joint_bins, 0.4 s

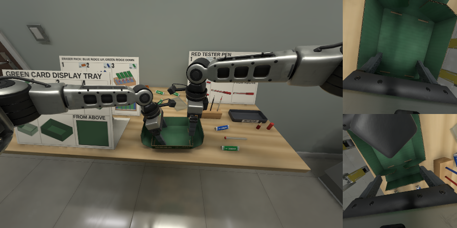R joints 105 24 -108 93 103 -79 -18, 459 -82 88, 1 -1 -100, 99 -13 1, 102. L joints 90 28 -103 91 99 -61 -30, 462 34 16, 0 -32 -95, -100 1 0, 92. Torso joints 380. Base. Head 0 40. Camera 123 0 413, 77 0 -64, 0 -100 0

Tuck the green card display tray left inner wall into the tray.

126 128 130 126 129 127 111 237 128 128 128 128 128 128 128 213 128 128 128 128 128 128
